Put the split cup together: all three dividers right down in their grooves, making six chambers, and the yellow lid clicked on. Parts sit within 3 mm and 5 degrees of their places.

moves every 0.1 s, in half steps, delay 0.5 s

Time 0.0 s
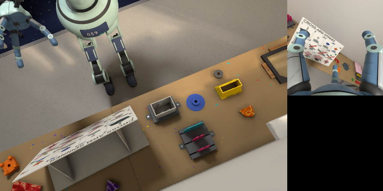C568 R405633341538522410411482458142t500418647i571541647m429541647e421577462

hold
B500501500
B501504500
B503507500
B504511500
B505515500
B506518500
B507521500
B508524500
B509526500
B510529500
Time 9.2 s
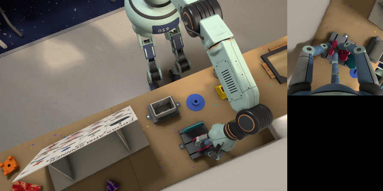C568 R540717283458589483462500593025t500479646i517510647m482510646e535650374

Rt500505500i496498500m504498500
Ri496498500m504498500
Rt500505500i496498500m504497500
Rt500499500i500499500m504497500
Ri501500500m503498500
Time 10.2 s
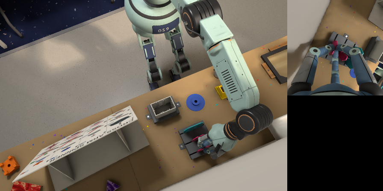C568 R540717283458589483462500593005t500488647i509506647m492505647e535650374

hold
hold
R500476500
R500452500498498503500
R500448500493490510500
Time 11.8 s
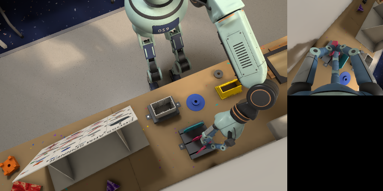C568 R539698284449573454436503577000t500492646i505504645m496504645e535621387

R468496536501466506500
R467500538503466502500
R465504539506464502500
R464504541507464500500
R463504543508466498500
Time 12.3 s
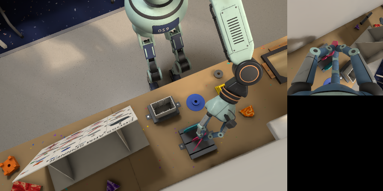C568 R534692291459564435415500553000t500492646i505504645m496504645e528604398

R462504544511466498500
R462504544515468496500
R460504543517468497500
R459504545518468498500
R459506545520470499500
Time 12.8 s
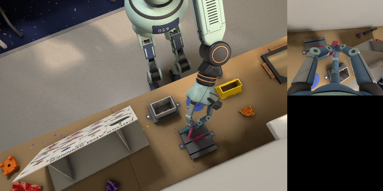C568 R525693301480566427403496523000t500492646i505504645m496504645e517593409

R460508543520470499500
R460506543522470500500
R462506541523472502500
R465504537523476502500
R473504528519482504500
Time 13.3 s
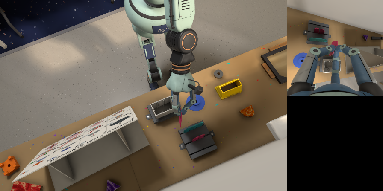C568 R515694313503576435400497491000t500492646i505504645m496504645e509587417

R482502519514488505500
R492502509
R497500501503498499500
hold
hold
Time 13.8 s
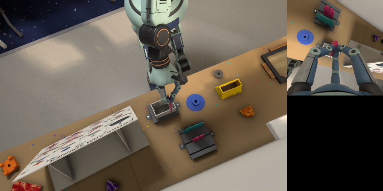C568 R506695325517587453406500466000t500492646i505504645m496504645e504586420

R500516500500498500500
R500532500498498499500
R501536498498498499500
R501534498
R500542500
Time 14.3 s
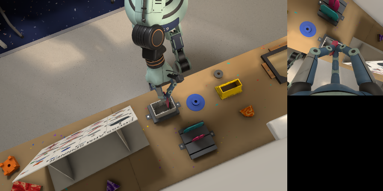C568 R504696326517589458407500462000t500492646i505504645m496504645e504586419

R499552502
R500556500
R500552500
R500540500
R499526502
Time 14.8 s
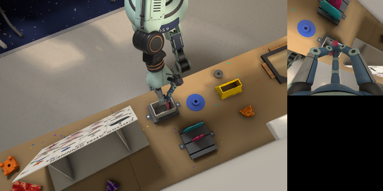C568 R504704326518589458408501461000t500492646i505504645m496504645e503589413

R499512502
R500504500
hold
hold
Rt500521486i475484478m524485478
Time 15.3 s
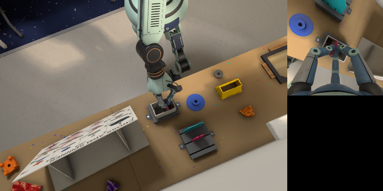C568 R504717326518589458408501461000t500492646i505504645m496504645e502594405

Rt500508496i490494494m509494494
Rt500499500i501500500m499500500
Rt500497500i503502500m498501500
Rt500496500i504502500m496502500
Rt500484499i514507500m486508500
Rt500482500i513507501m484508501
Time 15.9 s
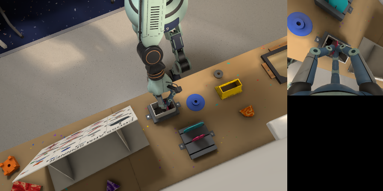C568 R504718326518589458408501461000t500491646i506505645m495504645e502594405

Rt500489500i511505501m488506501
Rm489505502
Ri503501500m489505502
Rt500498501m488505502
R502504501t500498502m487505503
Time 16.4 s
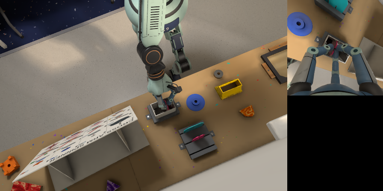C568 R504718326518589458408501461024t500476646i517510646m486509645e502594405

R502500501m486505503
R502484501t500497502m486505504
R503468499502500501500m486504504
R507462493503502507500t500500499
R514468487503502514500t500501499m502499500
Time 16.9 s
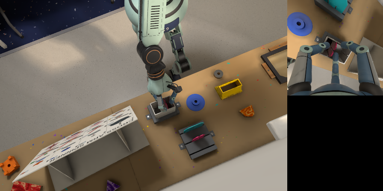C568 R504717326518589458408500461031t500476646i522513646m483512644e502594405

R517480483503504514500m508497498
R518488481503504514500
R519492479503504517500m506498499
R523496477503504517500
R527500475503504517500
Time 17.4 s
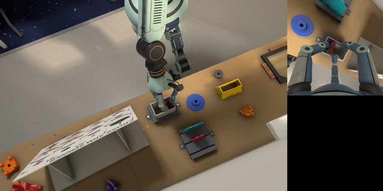C568 R506711325515590459408498461043t500473647i523513646m468516648e504591410

R530500470504504519500
R538500463505506525500
R545498456504506532500
R550498449505508535500
R551498448505508535500
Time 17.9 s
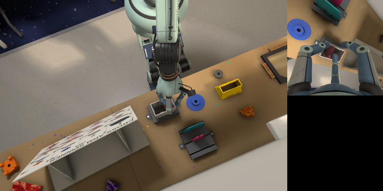C568 R511708320500592461408485464036t500474647i523513646m477513647e509593408

R554500447505508538500
R554500447505508538500
R554500447505508535500
R549502451504506532500
R538502463503504527500
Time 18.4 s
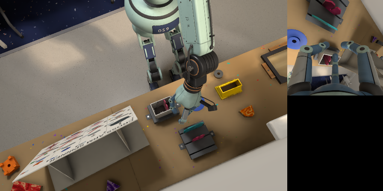C568 R522708309474591466413463468036t500474647i523513646m478513647e521603397

R526502477504504519500
R512502489
R505502496
R501500498499498502500
hold
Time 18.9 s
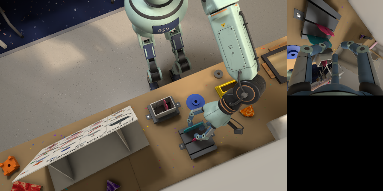C568 R535707295445579474426439471036t500474647i523513646m478513647e536627384

hold
Rt500509500m499500500
Rt500519497
Rt500526488
Rt500529480
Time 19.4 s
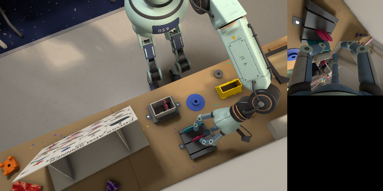C568 R537707293439575475430434471036t500474647i523513646m478513647e539632382

Rt500526477
Rt500520480
Rt500516483
Rt500512482
Rt500507486
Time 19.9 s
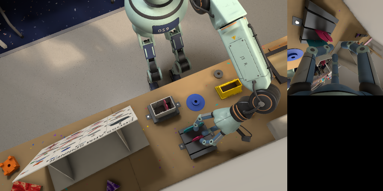C568 R537707293439575475430434471021t500496640i523513646m477513647e539632382

hold
hold
R500514500
R499528502
R499536502
